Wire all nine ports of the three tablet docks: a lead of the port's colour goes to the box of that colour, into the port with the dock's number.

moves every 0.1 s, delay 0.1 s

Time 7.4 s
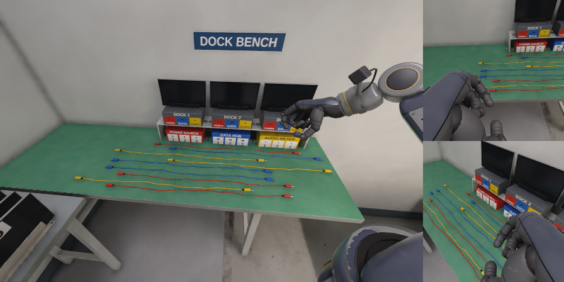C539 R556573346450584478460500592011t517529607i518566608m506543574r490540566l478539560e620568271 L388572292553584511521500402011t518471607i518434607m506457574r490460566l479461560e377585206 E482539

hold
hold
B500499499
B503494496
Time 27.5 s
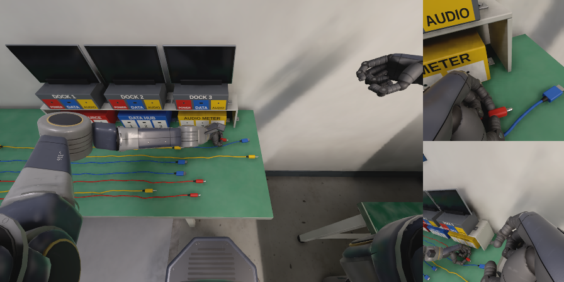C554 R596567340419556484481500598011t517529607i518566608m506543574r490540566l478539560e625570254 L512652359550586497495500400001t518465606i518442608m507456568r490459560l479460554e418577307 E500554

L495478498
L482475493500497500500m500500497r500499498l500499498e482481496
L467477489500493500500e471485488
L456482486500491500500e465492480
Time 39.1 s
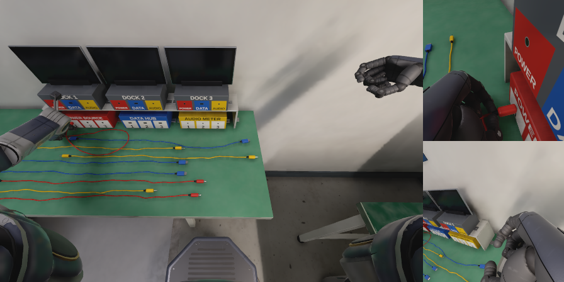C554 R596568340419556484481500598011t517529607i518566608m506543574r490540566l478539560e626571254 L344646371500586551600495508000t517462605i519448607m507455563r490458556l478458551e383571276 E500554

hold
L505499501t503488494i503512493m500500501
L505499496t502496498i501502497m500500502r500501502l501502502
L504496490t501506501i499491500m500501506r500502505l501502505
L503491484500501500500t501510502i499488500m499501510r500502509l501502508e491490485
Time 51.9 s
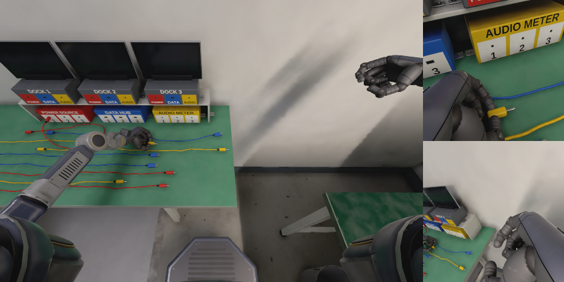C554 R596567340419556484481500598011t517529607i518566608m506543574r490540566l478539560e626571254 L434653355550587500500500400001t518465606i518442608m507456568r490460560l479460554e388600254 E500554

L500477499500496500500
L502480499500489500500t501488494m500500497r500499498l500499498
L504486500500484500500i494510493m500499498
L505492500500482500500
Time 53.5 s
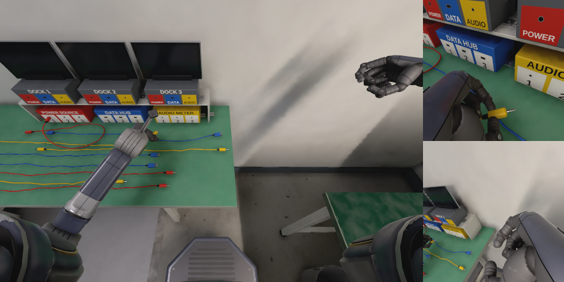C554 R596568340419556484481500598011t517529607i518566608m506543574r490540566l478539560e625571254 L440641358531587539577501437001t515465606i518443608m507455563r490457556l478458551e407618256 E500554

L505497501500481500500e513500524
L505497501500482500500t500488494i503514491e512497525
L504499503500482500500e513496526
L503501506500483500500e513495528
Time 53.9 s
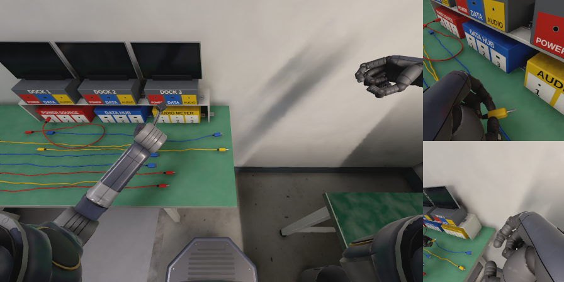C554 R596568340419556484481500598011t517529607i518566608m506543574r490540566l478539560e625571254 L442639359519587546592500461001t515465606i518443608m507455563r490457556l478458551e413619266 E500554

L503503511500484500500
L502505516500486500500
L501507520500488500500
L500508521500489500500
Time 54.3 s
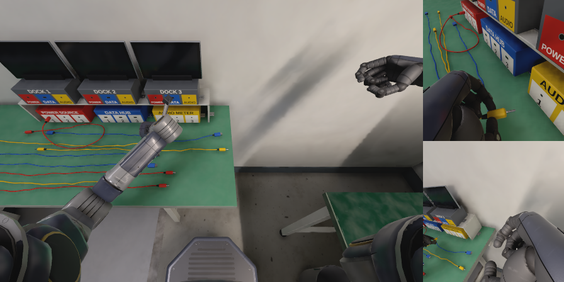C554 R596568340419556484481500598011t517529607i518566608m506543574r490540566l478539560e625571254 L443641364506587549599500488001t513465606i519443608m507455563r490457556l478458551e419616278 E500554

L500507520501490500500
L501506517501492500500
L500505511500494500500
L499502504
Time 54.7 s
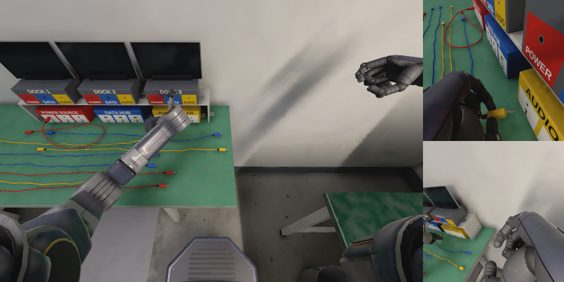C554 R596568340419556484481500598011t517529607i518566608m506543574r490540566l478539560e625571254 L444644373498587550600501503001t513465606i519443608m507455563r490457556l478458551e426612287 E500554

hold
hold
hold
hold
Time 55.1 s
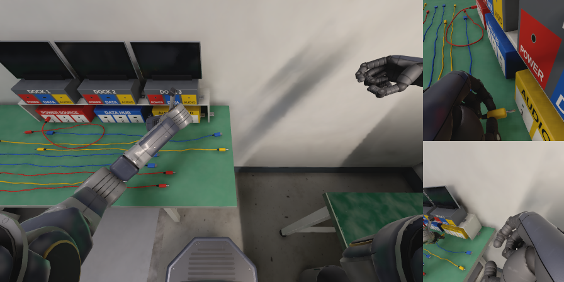C554 R596567340419556484481500598011t517529607i518566608m506543574r490540566l478539560e625571254 L444645375497587550600501506001t513465606i519443608m507455563r490457556l478458551e427611289 E500554

L499500499
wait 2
L498501500501499500500
L498502501503498500500
L498502502503498499500
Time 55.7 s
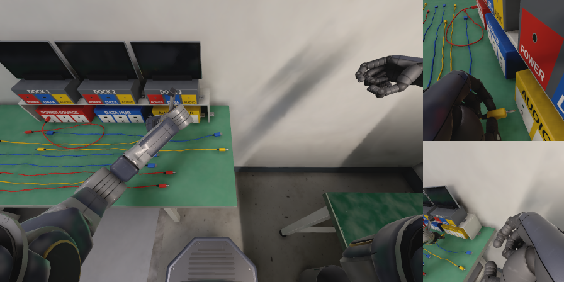C554 R596568340419556484481500598011t517529607i518566608m506543574r490540566l478539560e625571254 L443645375496586550600501506001t513465606i519443608m507455563r490457556l478458551e427611289 E500554

L498501502503498499500
L498501502503498500500
L499502502503498500500
L499501503502498499500
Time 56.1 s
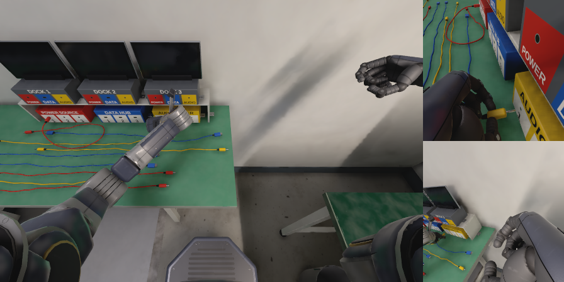C554 R596568340419556484481500598011t517529607i518566608m506543574r490540566l478539560e625571254 L443646376495584554600500510001t513465606i519443608m507455563r490457556l478458551e427612288 E500554

L498500503502499499500
L498500504t501489495
L498500504
hold
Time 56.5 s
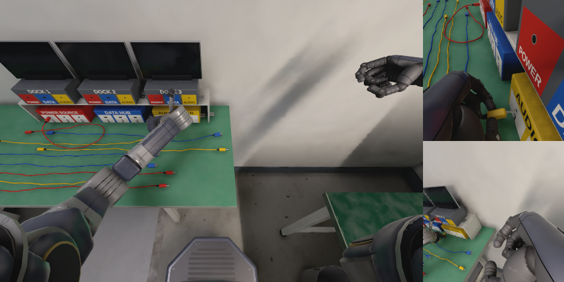C554 R596568340419556484481500598011t517529607i518566608m506543574r490540566l478539560e625571254 L443647378495583556599499511001t513465606i519443608m507455563r490457556l478458551e428611289 E500554

L500499500
L500498500
L500497500
L500496499e499496504
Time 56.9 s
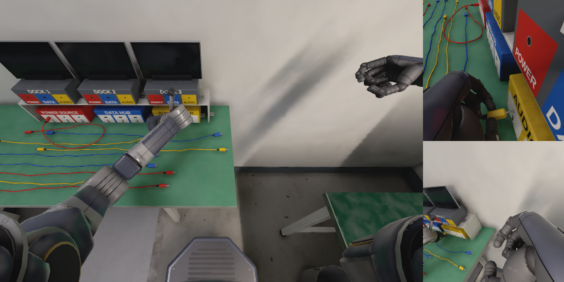C554 R596568340419556484481500598011t517529607i518566608m506543574r490540566l478539560e625571254 L443646379495583556599499511001t512465606i519443608m507455563r490457556l478458551e429611290 E500554

L500496499
L500497500
hold
L500499499
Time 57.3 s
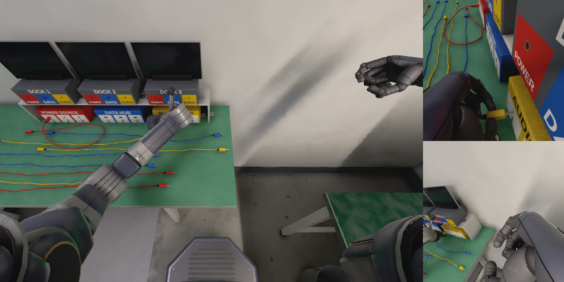C554 R596568340419556484481500598011t517529607i518566608m506543574r490540566l478539560e625571254 L443645379495583556599499511001t512465606i519443608m507455563r490457556l478458551e428610290 E500554

hold
Lt503487493i503516489
Lt504480488i504521483
Li504522482
L500499501t504479487
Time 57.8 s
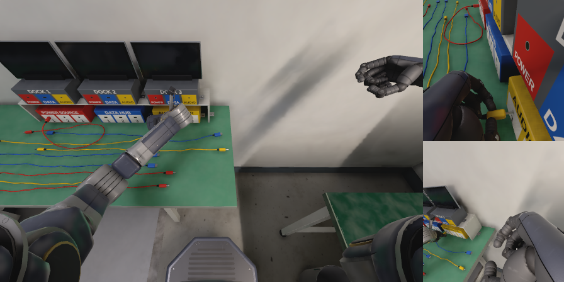C554 R596568340419556484481500598011t517529607i518566608m506543574r490540566l478539560e625571254 L443645379495583556599499511001t512465606i519443608m507455563r490457556l478458551e428610290 E500554

L500499503
L500499504i504522482
L500499505500500500500
L501499505
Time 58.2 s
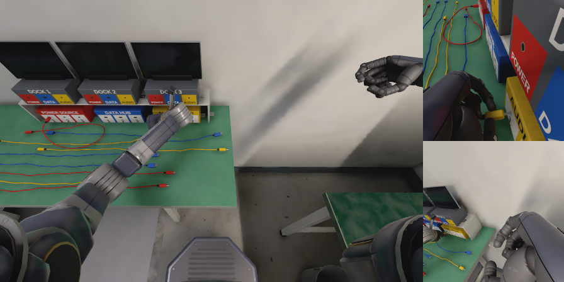C554 R596568340419556484481500598011t517529607i518566608m506543574r490540566l478539560e625571254 L443645380495583556599499512000t510464606i519443608m507455563r490457556l478458551e429609291 E500554

L501499505
L501499506
L501498507
hold
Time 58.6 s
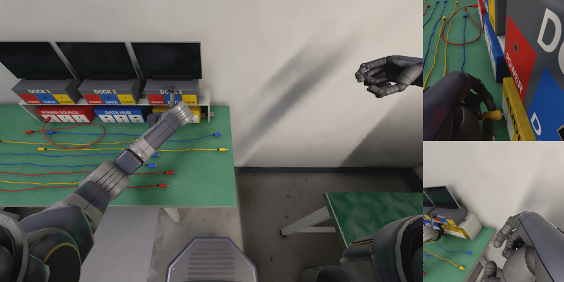C554 R596568340419556484481500598011t517529607i518566608m506543574r490540566l478539560e625571254 L443645382494583556599499512000t508464605i519443608m507455563r490457556l478458551e430609293 E500554

hold
L500500502t509480489
hold
hold
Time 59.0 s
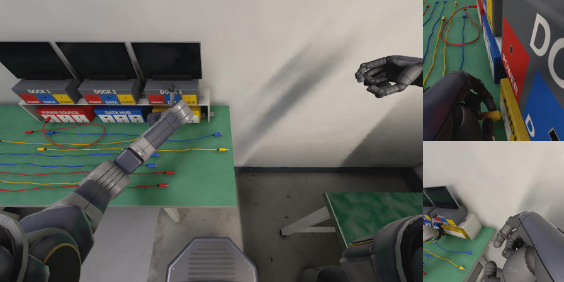C554 R596568340419556484481500598011t517529607i518566608m506543574r490540566l478539560e625571254 L443645383494583556599499512000t507464605i519443608m507455563r490457556l478458551e430608293 E500554

hold
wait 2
Lt509481490
L500500501t504491496i502512493
L500500500t500501500i500501500
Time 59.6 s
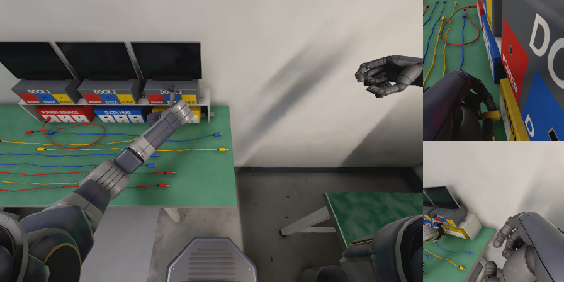C554 R596568340419556484481500598011t517529607i518566608m506543574r490540566l478539560e625571254 L443645383494583556599499512000t508464605i519443608m507455563r490457556l478458551e430608293 E500554

L499500499t500502500i500498500
Lt500503500i500497500
L498501497t500503500i500497500
L498501495499502500500
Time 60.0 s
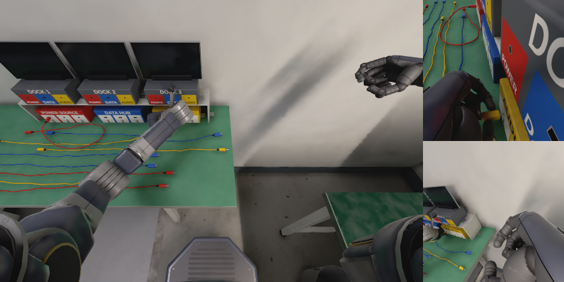C554 R596568340419556484481500598011t517529607i518566608m506543574r490540566l478539560e625571254 L443645382495583556599499511003t507467605i519441608m507455563r490457556l478458551e429608293 E500554

L499501490498504501500t504500501i500498500m500501504r500500503l501502502
L500501486497506501500t507500501m500501506r500501503l500501502
L500502486497507500500t508500501m500500507r500502507l500501504
L500502488497507500500t506500500m500500506r500501504l500501503
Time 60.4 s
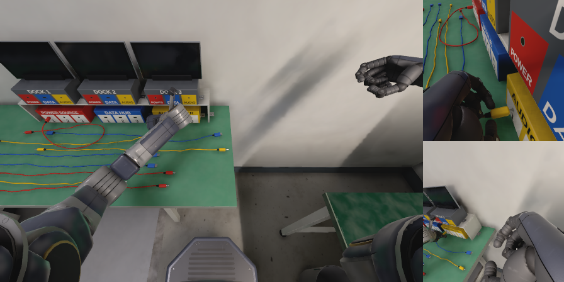C554 R596568340419556484481500598011t517529607i518566608m506543574r490540566l478539560e625571253 L443646378498585553600500504005t512468606i519439608m507456567r490458558l478459553e427610290 E500554

L500502492m500500505l501502504
Lt502500500i499500499m500500504r500500502l501502503
Ll501501504
Lr500500502l500500502
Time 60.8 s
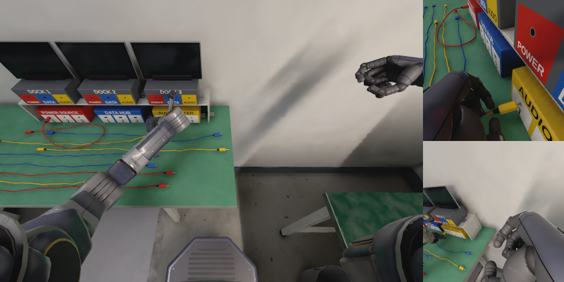C554 R596568340419556484481500598011t517529607i518566608m506543574r490540566l478539560e625571254 L443646376500586552600500500005t517468606i518438608m507456574r490459563l479461557e425612286 E500554

Lt501496500i501504500r500500503l500500502
L499498499t500495500
L498498499i500505500
Lt500498500i500505500
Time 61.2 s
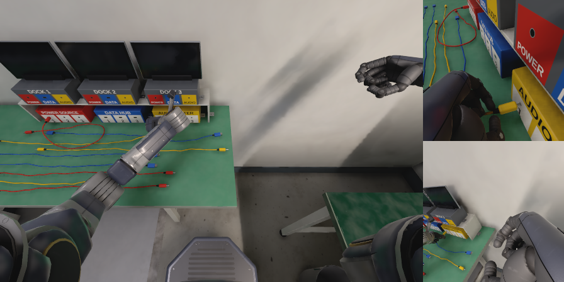C554 R596568340419556484481500598011t517529607i518566608m506543574r490540566l478539560e625571254 L443646376500586552600500500000t517464606i519442608m507456574r490459566l478461560e425612286 E500554

Lt500499500i500505500
L500499500t500499500i500505500
L501499501500499499500t500500499i500503499
L501499503500498499500t501492496i502509495m500500498r500500498l501499498
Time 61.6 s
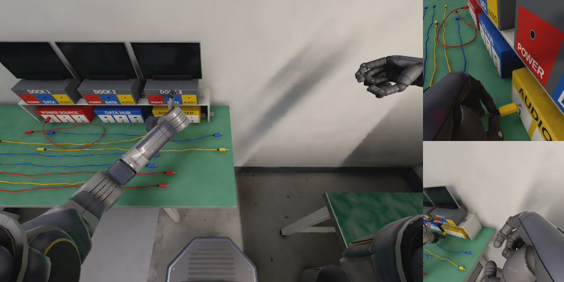C554 R596568340419556484481500598011t517529607i518566608m506543574r490540566l478539560e625571254 L443646376500586552600500500000t517463607i519446609m507456574r490459566l478461560e425612287 E500554

L500499505500498499500t502486492i503514491m500500497r500500497
L500499506500498498500t503485491i503515490m500500497l501499497
L501499508501497498500m500500497r500500497
L501499509501497498500m500500497r500500497l501500498
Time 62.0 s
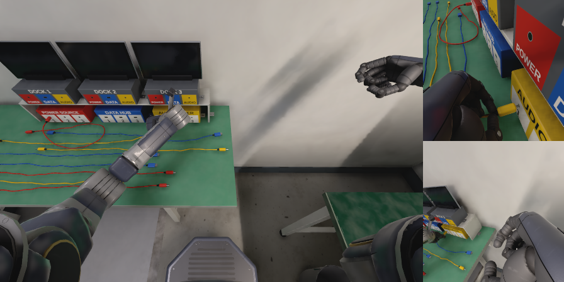C554 R596567340419556484481500598011t517529607i518566608m506543574r490540566l478539560e625571254 L444646377500586551600498504000t516462605i519447608m507456571r490459563l479460557e427611289 E500554

L500498510501498498500m500500497l500500498
L500497511m500500497r500500497l500500498
L500498511501499499500
Lm500500497r500499497l500499498
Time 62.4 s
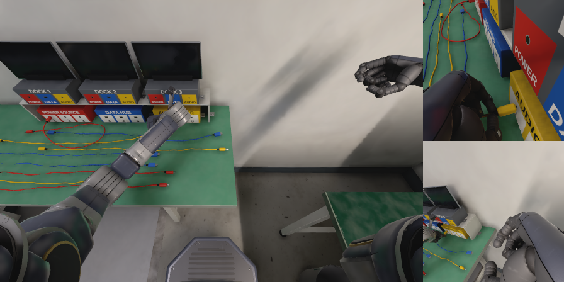C554 R596568341419556484481500598011t517529607i518566608m506543574r490540566l478539560e625571255 L444646379500586551600496507000t516462605i519447607m507456567r490459560l479460555e428611291 E500554

hold
Lm500500497r500499497l500499498
hold
L501498507t503487493m500499498l500500499
L501498503t503492496i502508495m500500502r500500501l500500501e497497502
L501497497t502502500i500497499m500500506r500501506
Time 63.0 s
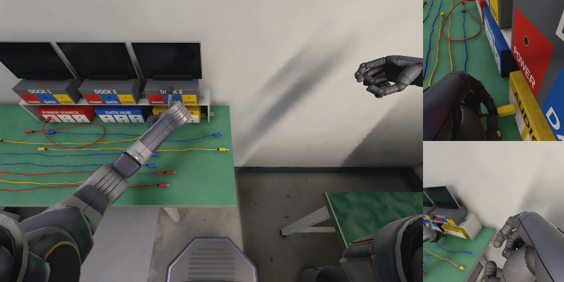C554 R596568341419556484481500598011t517529607i518566608m506543574r490540566l478539560e625571255 L444646379500586551600495509000t516462605i519447607m507456563r490458557l478459552e428610291 E500554

L500495492t501509503i497489500m500503509r500501505l501501504
L500491488500501500500t499511502i494488500m499501508l500501503
L499485480500503500500m499500505r500500502
L498479476501505499500t500503499i499497500r500500502l500500502
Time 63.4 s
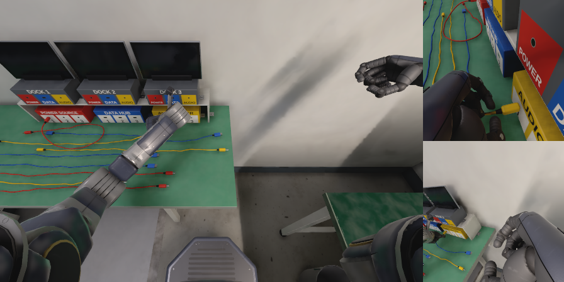C554 R596568340419556484481500598011t517529607i518566608m506543574r490540566l478539560e625571253 L444645376500586552600495508003t518466607i519440607m507457571r490459562l478460555e426611288 E500554

L497478475502510498500r500500502
L497480476503515497500r500500502e480510471
L496480476503517497500r500500502l500500502
L495479477503517497500r500500502
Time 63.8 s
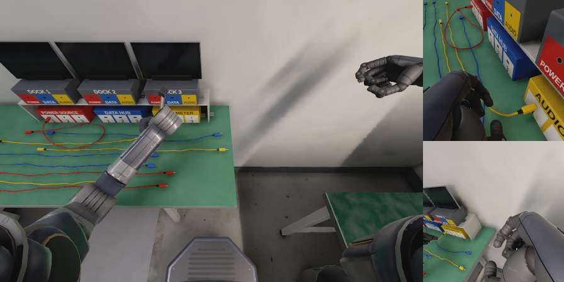C554 R596568340419556484481500598011t517529607i518566608m506543574r490540566l478539560e625571254 L444635365510584553599492492011t518472606i517434608m506457574r490459564l478460557e419616278 E500554

L493477480504517496500
L489474484504518496500l501500501e485504471
L484472489504518497500e483499476
L481471492503517497500l501501501e483496481
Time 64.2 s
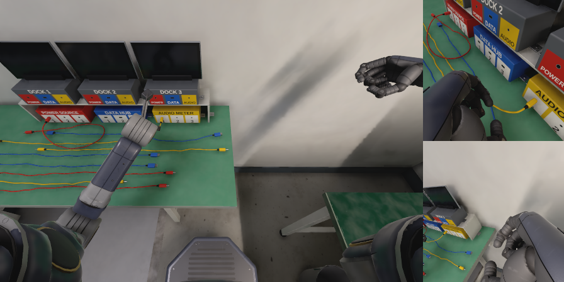C554 R596568340419556484481500598011t517529607i518566608m506543574r490540566l478539560e625571254 L441625357529580553593489466011t518472606i517434608m506457574r490459566l478460559e413619264 E500554

L479470494503517496500e482493484
L479469494504517496500e480491486
L480469494504517497500e480489488
L480469494504518497500e480486491
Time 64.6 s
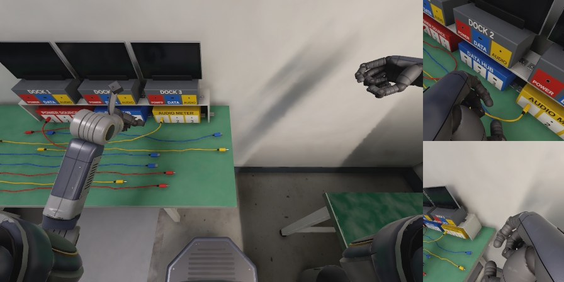C554 R596568340419556484481500598011t517529607i518566608m506543574r490540566l478539560e625571254 L434612354546575547581487443011t518472606i517434608m506457574r490459566l479461560e405617256 E500554

L480469494504518496500e480485493
L479470494503517496500
L480470495503518496500
L481469495504518496500
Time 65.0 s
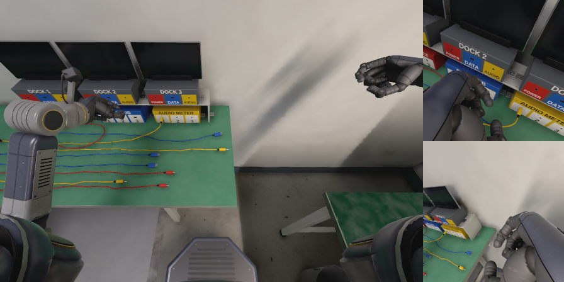C554 R596568340419556484481500598011t517529607i518566608m506543574r490540566l478539560e625571254 L426598351560571537562487423011t518472606i517434608m506457574r490459566l479461560e396610253 E500554

L481469495504517496500
L481469494504518496500
L481469494504518496500
L481469495504517497500e485475511
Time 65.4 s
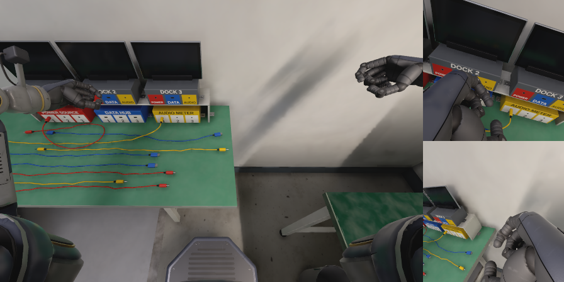C554 R596568340419556484481500598011t517529607i518566608m506543574r490540566l478539560e626571254 L418584349572565523539489408011t518472606i517434608m506457574r490459566l479461560e389602255 E500554

L482469495504517497500e486473513
L482469495504518496500
L483473494504518496500
L485478493503517497500
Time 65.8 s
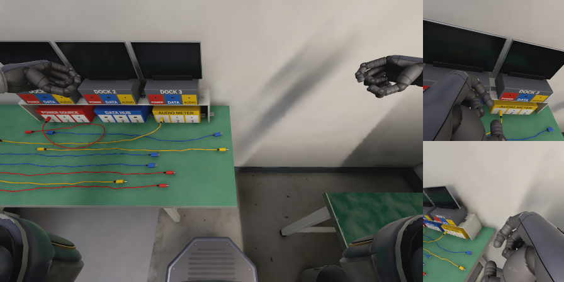C554 R596567340419556484481500598011t517529607i518566608m506543574r490540566l478539560e626571254 L410571346579561506513493401011t518472606i517434608m506457574r490459566l479461560e384591260 E500554

L490488492503516497500
L494497492504515497500
L497503492503511498500
L499505494501508499500
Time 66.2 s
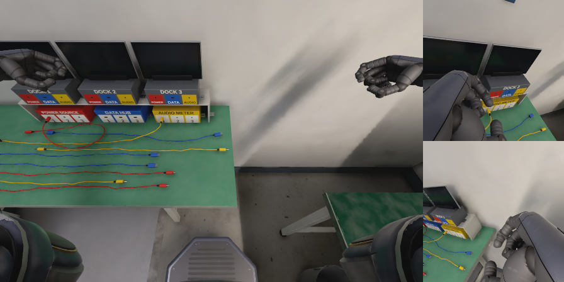C554 R596568340419556484481500598011t517529607i518566608m506543574r490540566l478539560e626571254 L405565343582557489488499401011t518472606i517434608m506457574r490459566l479461560e383584266 E500554

L500504496500504499500
hold
L500500498
hold
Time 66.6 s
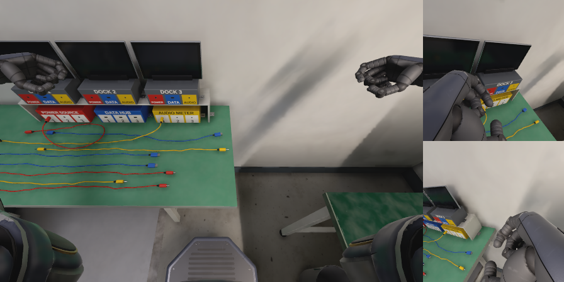C554 R596567340419556484481500598011t517529607i518566608m506543574r490540566l478539560e626571254 L405566341581556484481500402011t518472606i517434608m506457574r490459566l479461560e383585267 E500554

hold
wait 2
L501500499
hold
hold
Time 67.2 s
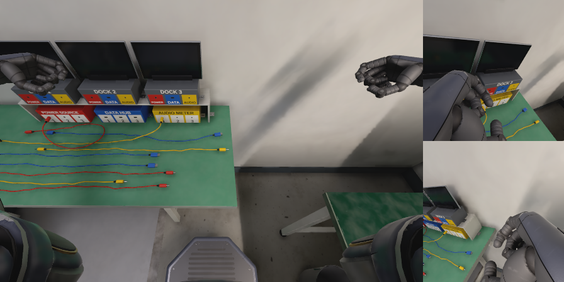C554 R596567340419556484481500598011t517529607i518566608m506543574r490540566l478539560e626571254 L405566341581556484481500402011t518472606i517434608m506457574r490459566l479461560e383585267 E500554

hold
B500502500
B500508500
B501517500
B501526500
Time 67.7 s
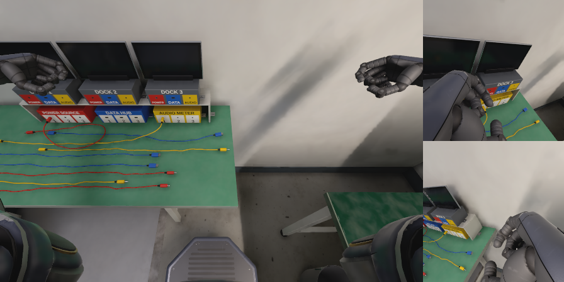C554 R596568340418556484481500598011t517529607i518566608m506543574r490540566l478539560e625571254 L405566341581556484481500402011t518472606i517434608m506457574r490459566l479461560e382585267 E500554

B501535500
B502543500
B502549500
B502554500
